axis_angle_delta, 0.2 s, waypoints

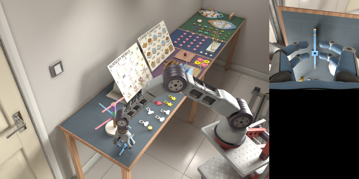R 811 -287 818, 0 0 -100, 58 -81 0, 26, tips 18 -21 130, 18 21 130, -18 21 130, -18 -21 130. Base. Camera 1164 559 2047, -34 -68 -64, -89 45 0

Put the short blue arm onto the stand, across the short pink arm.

position: 0.3 -0.2 -2.1; rotation: 0.00 0.00 -1.00 1.0; gripper: 1.9; thumb: 0.0 0.5 -0.1; index: 0.0 -0.5 -0.2; middle: 0.0 -0.5 -0.2; ring: 0.0 0.5 -0.2
base: 0.0 0.0 0.0
